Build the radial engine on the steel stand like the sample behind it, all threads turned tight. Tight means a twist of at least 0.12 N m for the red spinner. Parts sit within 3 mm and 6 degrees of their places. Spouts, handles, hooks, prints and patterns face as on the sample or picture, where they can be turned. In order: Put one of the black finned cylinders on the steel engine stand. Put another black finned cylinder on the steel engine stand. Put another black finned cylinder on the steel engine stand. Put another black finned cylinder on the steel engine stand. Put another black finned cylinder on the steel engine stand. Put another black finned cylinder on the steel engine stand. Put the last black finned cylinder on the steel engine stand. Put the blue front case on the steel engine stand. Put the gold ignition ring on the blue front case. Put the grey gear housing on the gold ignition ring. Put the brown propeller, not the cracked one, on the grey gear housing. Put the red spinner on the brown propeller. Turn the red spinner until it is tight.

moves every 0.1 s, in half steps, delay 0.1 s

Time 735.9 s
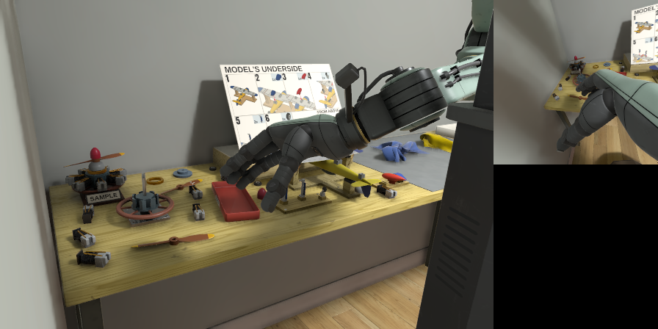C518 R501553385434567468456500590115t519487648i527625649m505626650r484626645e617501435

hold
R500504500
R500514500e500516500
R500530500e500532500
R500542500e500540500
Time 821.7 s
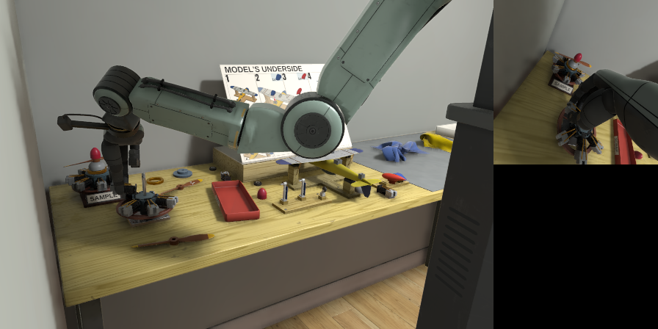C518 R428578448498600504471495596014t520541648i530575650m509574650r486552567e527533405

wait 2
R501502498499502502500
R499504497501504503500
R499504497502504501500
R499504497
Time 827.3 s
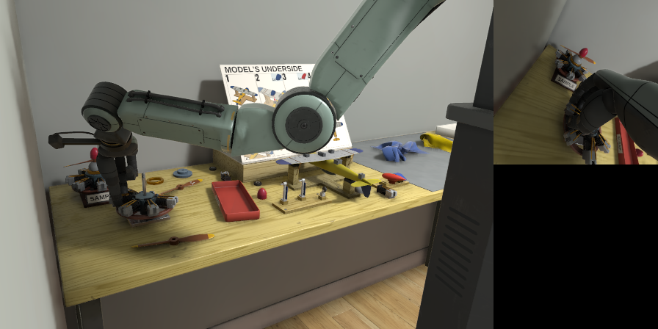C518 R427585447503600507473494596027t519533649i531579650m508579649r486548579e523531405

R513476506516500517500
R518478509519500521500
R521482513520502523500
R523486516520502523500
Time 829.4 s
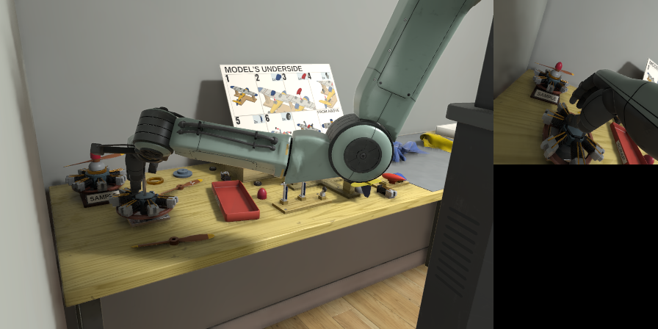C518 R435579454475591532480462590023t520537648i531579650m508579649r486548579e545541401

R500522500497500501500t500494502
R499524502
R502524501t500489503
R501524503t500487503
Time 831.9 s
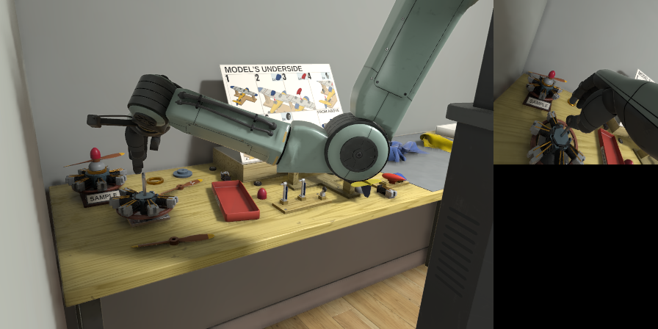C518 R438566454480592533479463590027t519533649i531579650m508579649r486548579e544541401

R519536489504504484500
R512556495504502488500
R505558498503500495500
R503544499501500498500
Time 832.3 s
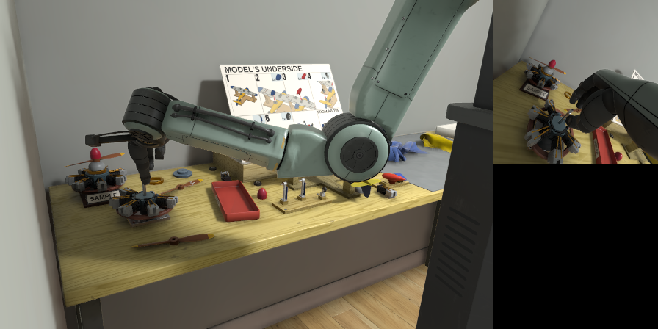C518 R442573452492593537476462589027t519533649i531579650m508579649r486548579e543541400

R501526498
R498510499
hold
hold
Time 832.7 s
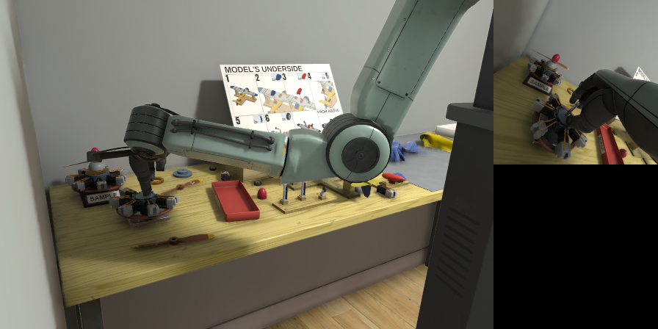C518 R442578451493592537476462589027t519533649i531579650m508579649r486548579e544541400

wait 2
R501504498
R501508498
R501508498
R501508498
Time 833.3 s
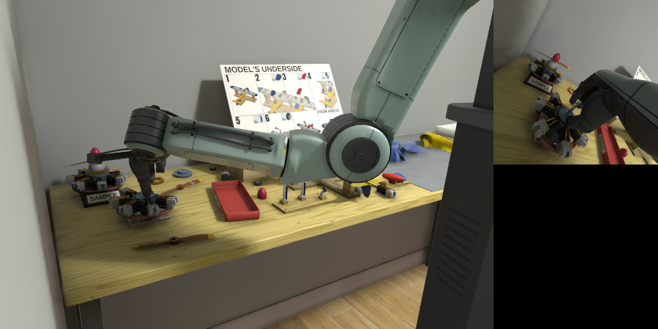C518 R442579451493592537476462589027t519533649i531579650m508579649r486548579e544541400

R504510497499500502500
R504512497t500499500
R502514496
R502516496498500499500t500495501
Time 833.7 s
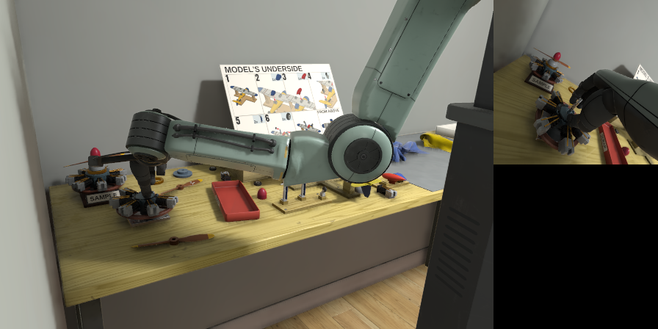C518 R443580451491592537477462590022t520537648i531579650m508579649r486548579e545541400

R503518499
R502520501500500500500t500491503
Rt500489503
Rt500487503
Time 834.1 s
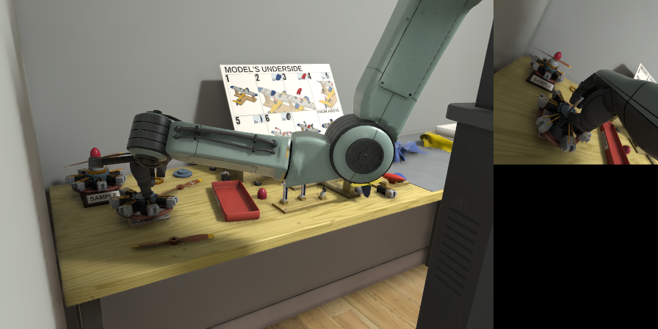C518 R443581450491593536477462590019t519541647i531579650m508579649r486548579e545541400

R502512505t500484503
R502504505t500483503
R501492507t500482503
R499480506t500483503
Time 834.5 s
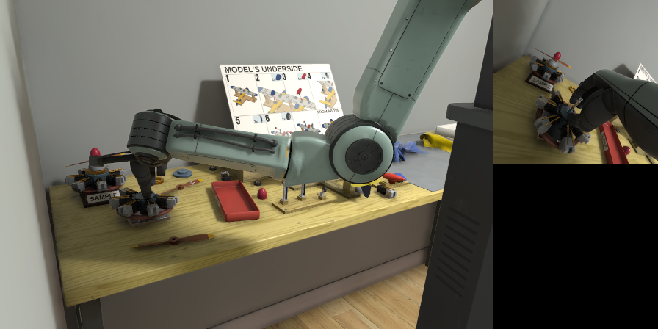C518 R443580451491593536477463590023t520536648i531579650m508579649r486548579e545541400

R498478504t499486502
R499484502t499496501
R499490502t500508499
Rt500511499
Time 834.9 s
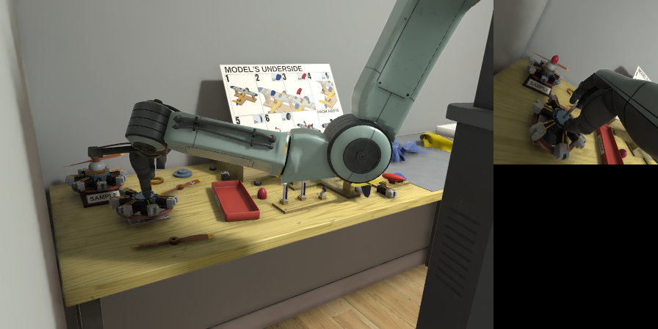C518 R442577451491593537477462590037t519522651i531579650m508579649r486548579e544541400

Rt500509499
Rt500504499
hold
hold
hold
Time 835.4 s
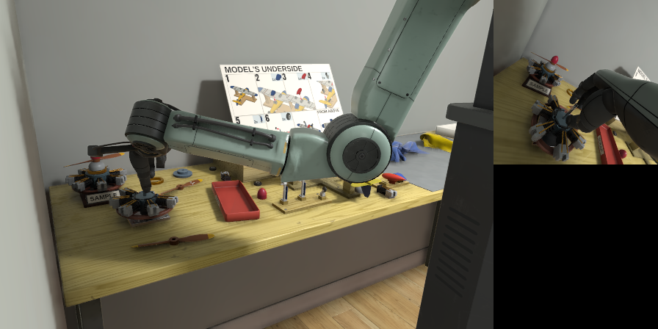C518 R442576452491593537477462590027t520533649i531579650m508579649r486548579e544541400

R500504500
R501506498
R501508498
R501510498
R501510498
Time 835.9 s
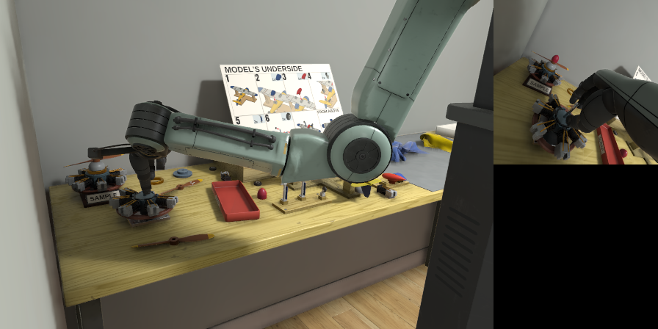C518 R442577451491593537477462590027t520533649i531579650m508579649r486548579e544541400

R501510498
R501510498
R501510498499500502500
R503510499
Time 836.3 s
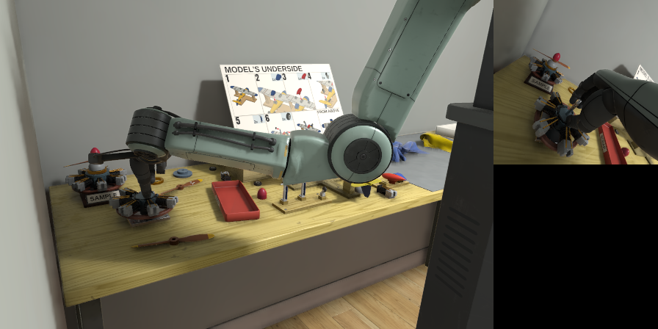C518 R442579451491593537477462590027t520533649i531579650m508579649r486548579e545541400

R503512499
R501516498
R501518498t499495501
R502522501t499493502
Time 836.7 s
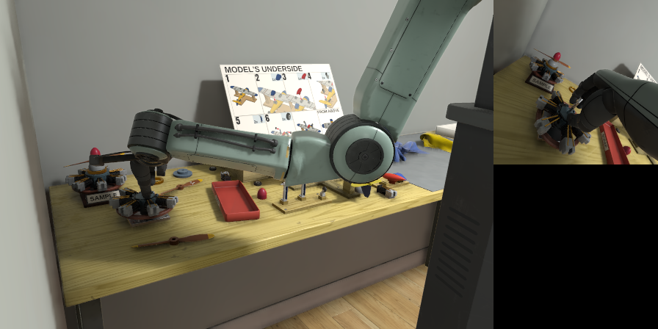C518 R442581450490593536477463590022t520538648i531579650m508579649r486548579e545541400

R502524501t499491502
R504526502t500489503
R503528504t500486503
Rt500484503
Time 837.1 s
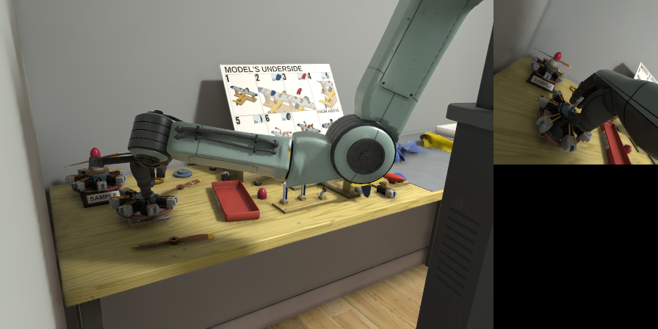C518 R442581450490593536477463590018t519541647i531579650m508579649r486548579e545541400

R502526505t500482504
R501520507t500480504
R501510507t500479504
R500496509t500478504
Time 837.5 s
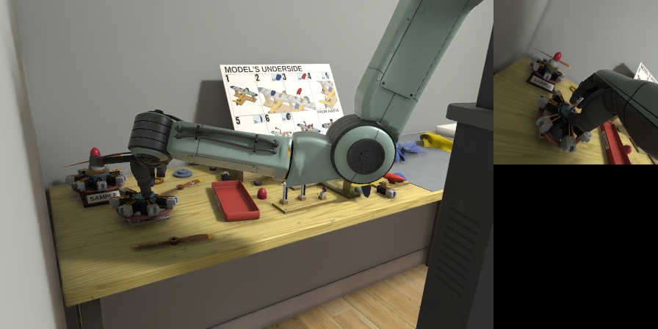C518 R442581450490593536477463590020t520539647i531579650m508579649r486548579e545541400

R498484508t500479503
R500480504t499482502
R502484501
R500490500t500506499
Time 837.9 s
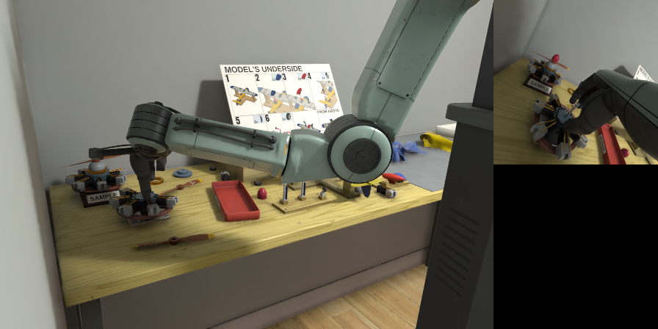C518 R442577452491593536477463590041t519519651i531579650m508579649r486548579e545541400

Rt500513498
Rt500513498
Rt500508499
hold
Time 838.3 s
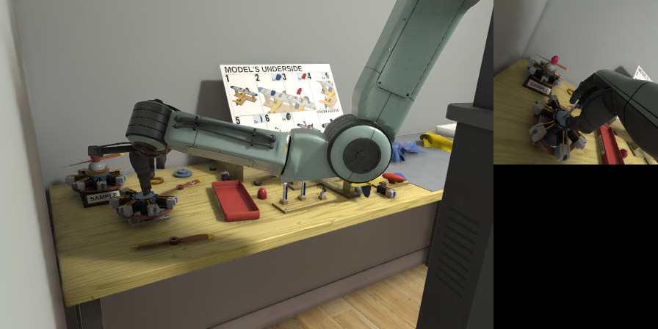C518 R442577452491593536477463590029t519531649i531579650m508579649r486548579e545541400

hold
hold
R502490501
R504480502
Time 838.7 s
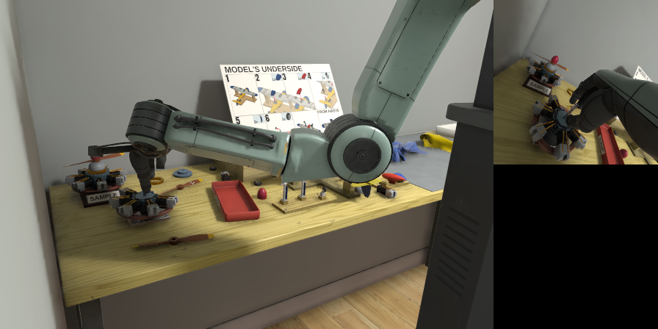C518 R442576452491593536477463590027t520533649i531579650m508579649r486548579e545541400

R520470505
R542464510498498499500
R565470517497496501500
R579480522
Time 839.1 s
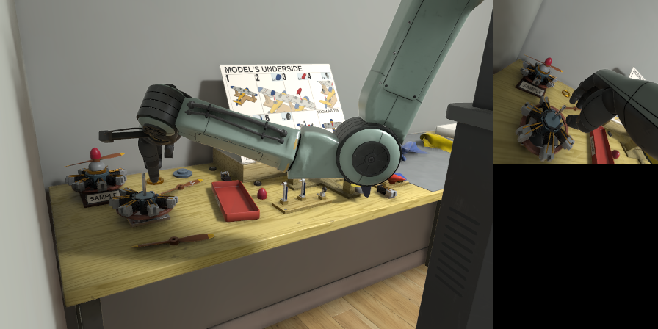C518 R448569453490593535476463590027t520533649i531579650m508579649r486548579e549542400

R576492518499498502500
R562502515499498502500
R539508511500498500500
R521508506
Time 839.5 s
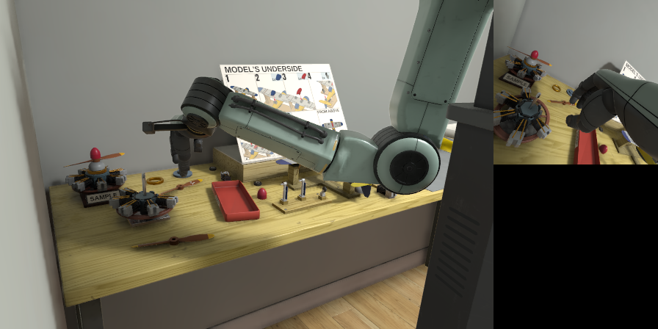C518 R464568457488593534475464590027t520533649i531579650m508579649r486548579e564546400

R508506502
hold
hold
hold
R500504500
